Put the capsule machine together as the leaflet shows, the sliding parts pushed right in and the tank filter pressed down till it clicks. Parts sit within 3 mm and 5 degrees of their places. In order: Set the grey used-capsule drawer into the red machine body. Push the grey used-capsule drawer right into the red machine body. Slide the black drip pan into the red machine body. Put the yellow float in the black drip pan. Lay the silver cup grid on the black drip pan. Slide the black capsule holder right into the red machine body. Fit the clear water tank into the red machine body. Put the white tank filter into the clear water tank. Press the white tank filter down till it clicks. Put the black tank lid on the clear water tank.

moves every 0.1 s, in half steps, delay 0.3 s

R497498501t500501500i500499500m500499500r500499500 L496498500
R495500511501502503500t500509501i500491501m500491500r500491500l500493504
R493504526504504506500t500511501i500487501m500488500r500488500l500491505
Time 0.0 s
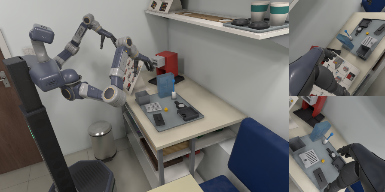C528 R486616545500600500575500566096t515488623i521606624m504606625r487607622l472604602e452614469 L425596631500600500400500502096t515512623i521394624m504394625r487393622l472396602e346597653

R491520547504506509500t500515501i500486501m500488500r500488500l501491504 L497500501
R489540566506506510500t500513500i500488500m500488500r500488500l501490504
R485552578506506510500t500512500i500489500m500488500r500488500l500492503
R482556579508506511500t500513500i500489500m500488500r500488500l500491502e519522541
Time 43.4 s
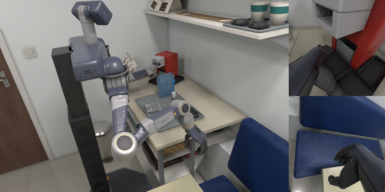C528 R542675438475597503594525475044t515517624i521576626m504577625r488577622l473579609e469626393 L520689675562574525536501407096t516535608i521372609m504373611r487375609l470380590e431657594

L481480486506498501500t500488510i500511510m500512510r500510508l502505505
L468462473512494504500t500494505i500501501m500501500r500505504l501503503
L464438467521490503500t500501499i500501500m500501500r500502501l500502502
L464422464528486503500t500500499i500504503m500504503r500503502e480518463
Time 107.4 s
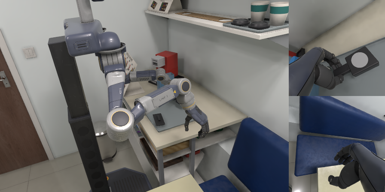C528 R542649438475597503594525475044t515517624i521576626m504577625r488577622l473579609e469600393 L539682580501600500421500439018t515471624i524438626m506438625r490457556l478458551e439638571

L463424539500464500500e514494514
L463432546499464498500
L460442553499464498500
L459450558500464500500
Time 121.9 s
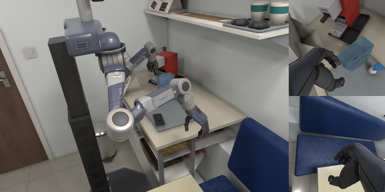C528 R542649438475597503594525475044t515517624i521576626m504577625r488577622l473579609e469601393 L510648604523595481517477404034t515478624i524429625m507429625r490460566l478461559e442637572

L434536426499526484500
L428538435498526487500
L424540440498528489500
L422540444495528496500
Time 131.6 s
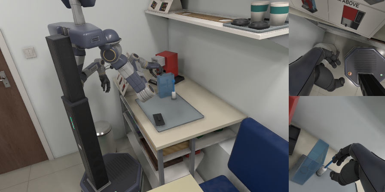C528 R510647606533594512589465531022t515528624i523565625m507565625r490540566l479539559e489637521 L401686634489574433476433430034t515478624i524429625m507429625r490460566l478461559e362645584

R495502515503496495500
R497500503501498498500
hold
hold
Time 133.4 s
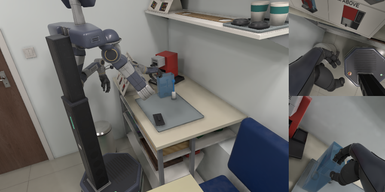C528 R510660615538591514585459533022t515528625i523565625m507565625r490540566l479539559e488638524 L401686634490574433476433430034t515478624i524429625m507429625r490460566l478461559e362645584

Rt500505500i500495500m500495500
Rt500505500i500494500m500495500
Rt500505500i500494500m500495500
Rt500505500i500497500m500499500
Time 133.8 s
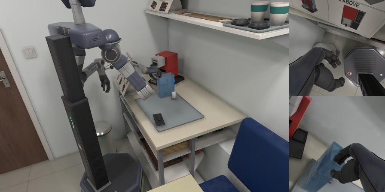C528 R510660615538591514585459533010t515534625i524559626m507559625r490540566l479539559e488638524 L401686634490574433476433430034t515478624i524429625m507429625r490460566l478461559e362645584

Rt500506498i499495498m499497498
Rt502518492i497490495m499492495r500501498l500500498
Rt504528486i496485493m499486492r500500497
Rt504531484i496484493m499485492r500500497l501500497
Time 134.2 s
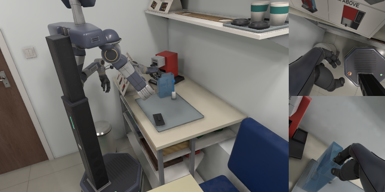C528 R510660615538591514585459533002t515538625i524555627m507555626r490540566l479539559e488638524 L401686634490574433476433430034t515478624i524429625m507429625r490460566l478461559e362645584

Rr500500497
Rt503520490
Rt504521490
hold
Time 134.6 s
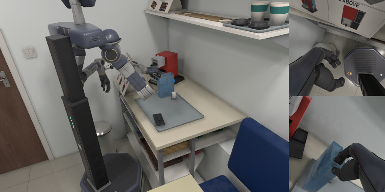C528 R510660615538591514585459533000t515541624i523553625m509554625r490540563l479539557e488638524 L401686634490574433476433430034t515478624i524429625m507429625r490460566l478461559e362645584

Rt504524489
Rm498488493
hold
hold
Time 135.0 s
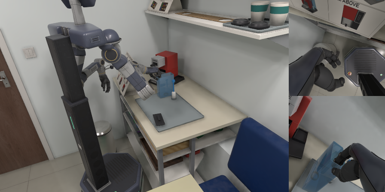C528 R510660615538591514585459533000t514539624i522552625m507553624r490540562l479539556e488638524 L401686634490574433476433430034t515478624i524429625m507429625r490460566l478461559e362645584

hold
hold
hold
R500486498
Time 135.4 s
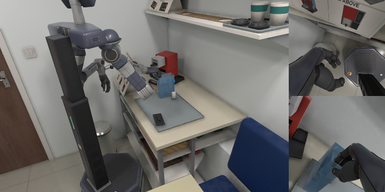C528 R510660615538591514585459533000t513539624i522552625m501552624r490540562l479539556e488638524 L401686634490574433476433430034t515478624i524429625m507429625r490460566l478461559e362645584

R500472500502500500500
R501466506502498500500
R505468513500496500500
R508472519500494498500
R508480519
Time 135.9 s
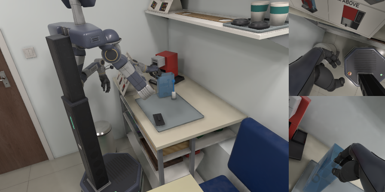C528 R511656616537592515585460533000t513539624i522552625m501552624r490540562l479539556e489637525 L401686634490574433476433430034t515478624i524429625m507429625r490460566l478461559e362645584

R505490511501498498500
hold
hold
hold
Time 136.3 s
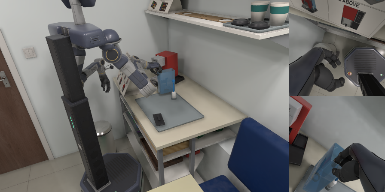C528 R513652620537591515584460535000t513539624i522552625m501552624r490540562l479539556e492636528 L401686634490574433476433430034t515478624i524429625m507429625r490460566l478461559e362645584

R505490513
R516484531502498500500
R526478549501494498500e528474539
R533478560500492498500e533466544
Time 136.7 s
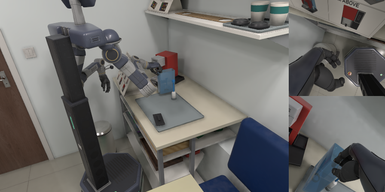C528 R513652620537591516584459535000t513539624i522552625m501552624r490540562l479539556e492636528 L401686634490574433476433430034t515478624i524429625m507429625r490460566l478461559e362645584

R538480567501488498500e529466543
R541484570503486497500e524466540
R542488572503484497500e521466538
R542492574501484498500
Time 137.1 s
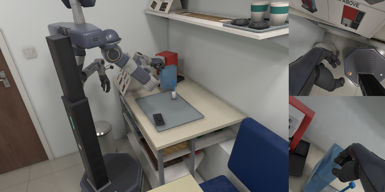C528 R521648634537591518582459540000t513539624i522552625m501552624r490540562l479539556e498629539 L401686634489574433476433430034t515478624i524429625m507429625r490460566l478461559e362645584

R544496574501482498500
R542496572503482497500
R541496568503482497500
R539496563503480497500e510464535
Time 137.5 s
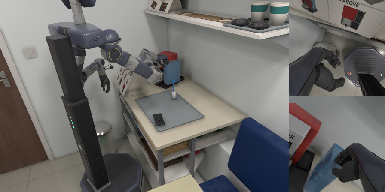C528 R530647651535591523576458550000t513539624i522552625m501552624r490540562l479539556e502621548 L401686634490574433476433430034t515478624i524429625m507429625r490460566l478461559e362645584

R533498554503482497500
R527500543504486499500
R520502532502490500500
R515502521501494498500
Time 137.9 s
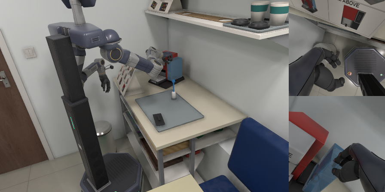C528 R538647665533590528569457558000t513539624i522552625m501552624r490540562l479539556e503615554 L401686634490574433476433430034t515478624i524429625m507429625r490460566l478461559e362645584

R506500509
R500498500
hold
hold
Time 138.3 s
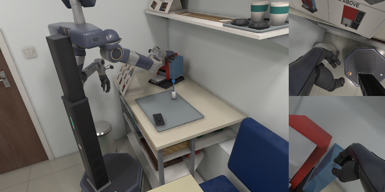C528 R542648672531590530565457562000t514539624i522552625m501551624r490540562l479539556e503611560 L401686634490574433476433430034t515478624i524429625m507429625r490460566l478461559e362645584

hold
R500498498502498500500
R500500498
R500502498502498500500
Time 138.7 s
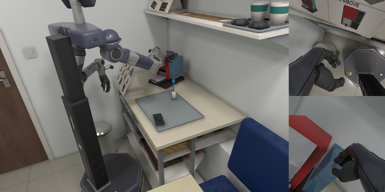C528 R542648672531590531565456562000t513539624i522552625m501551624r490540562l479539556e503611560 L401686634490574433476433430034t515478624i524429625m507429625r490460566l478461559e362645584

R498502499
R498502499500498500500
R498502500
R499502502
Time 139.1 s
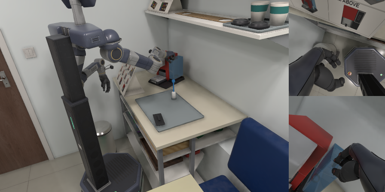C528 R543649672530590532564456563000t514539624i522552625m501551624r490540562l479539556e503612560 L401686634490574433476433430034t515478624i524429625m507429625r490460566l478461559e362645584

R499502502
R499502502501500498500
R499504502
R499504502
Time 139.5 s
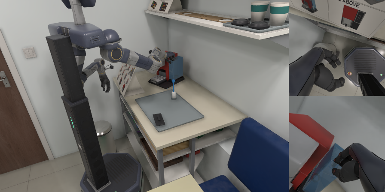C528 R542650673530590531564457564000t514539624i522552625m501551624r490540562l479539556e502611561 L401686634490574433476433430034t515478624i524429625m507429625r490460566l478461559e362645584

R499504502
R500504502
R500504500
R498506499
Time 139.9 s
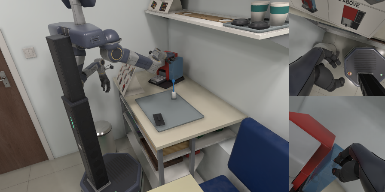C528 R543652674530590531564456564000t514539624i522552625m501551624r490540562l479539556e501612562 L401686634490574433476433430034t515478624i524429625m507429625r490460566l478461559e362645584

R497508497
R500508498
R500508498
R497508497
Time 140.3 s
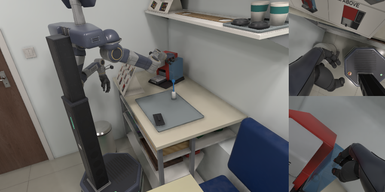C528 R543654674530590532564456563000t514539624i522552625m501551624r490540562l479539556e500612563 L401686634490574433476433430034t515478624i524429625m507429625r490460566l478461559e362645584

R497508497
R500508498
R500508498
R499506496
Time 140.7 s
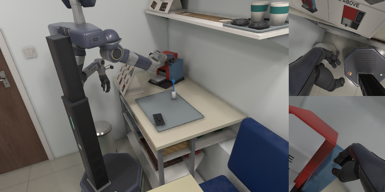C528 R543656674530590532564456563000t514539624i522552625m501551624r490540562l479539556e500613563 L401686634490574433476433430034t515478624i524429625m507429625r490460566l478461559e362645584

hold
R500496498
R500496498
hold
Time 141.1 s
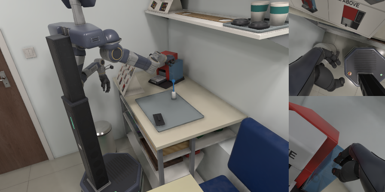C528 R543658674531590532563456563000t514539624i522552625m501552624r490540562l479539556e499613563 L401686634490574433476433430034t515478624i524429625m507429625r490460566l478461559e362645584

hold
hold
hold
R500498498t504522490i498487494m503490494
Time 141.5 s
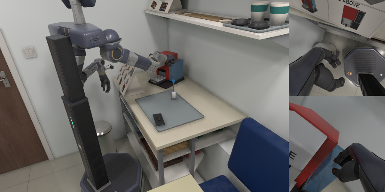C528 R543658674530590532564456563000t514539624i522552625m501551624r490540562l479539556e499613563 L401686634490574433476433430034t515478624i524429625m507429625r490460566l478461559e362645584

Rt502510497i499494498m501495498
Rt500499500i501500500m500501500
Rt500498500i501502500m500502500
Rt500497500i500503500m499503500
Rt500497500i500503500m499503500
Rt501491500i500510500m500510500r500500502l500500501
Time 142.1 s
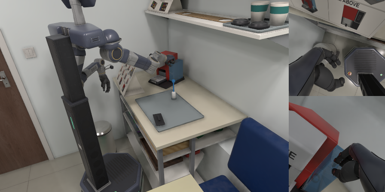C528 R543657675531590532564456563002t513537624i522554626m501553625r490540562l479539556e499613563 L401686634490574433476433430034t515478624i524429625m507429625r490460566l478461559e362645584

Rt501493501i501509500m502509501l500500502
Ri501507500m504507501r500500502
Rt501499500i502503500m503503501r500500502l500500502
Rm503502500r500500502l500500502
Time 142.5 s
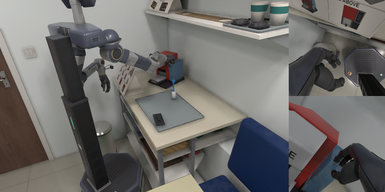C528 R543657674531590532563456563017t514530624i522562625m501562625r490540563l479539557e499613563 L401686634490574433476433430034t515478624i524429625m507429625r490460566l478461559e362645584

Rm502501500
hold
R498488499
R498472499
